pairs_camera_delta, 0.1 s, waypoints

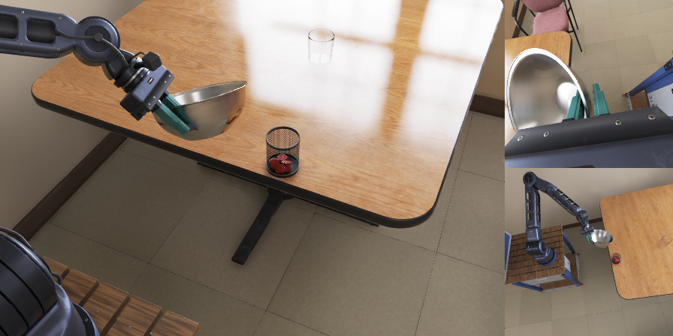R -133 -87 1002, 69 64 34, -30 68 -67, 16. Camera 1633, -3 -71 -70

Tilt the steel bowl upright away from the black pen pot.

position x=-12 y=+6 z=+2 rotation rx=+3.7 ry=-1.1 rz=+1.4 grip=-16
